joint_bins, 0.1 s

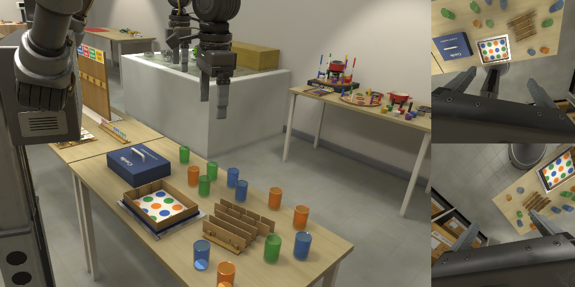R joints -14 143 17 101 -72 48 125, 433 -465 1423, 0 0 -100, 0 100 0, 110. L joints 153 -12 -132 89 -27 62 -157, 458 -41 1423, 0 0 -100, 0 -100 0, 110. Torso joints 934. Base. Camera 203 -1147 1654, 30 86 -41, 95 -32 4

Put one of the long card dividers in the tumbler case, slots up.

128 128 128 128 128 128 128 255 128 128 128 127 128 128 128 255 128 149 128 128
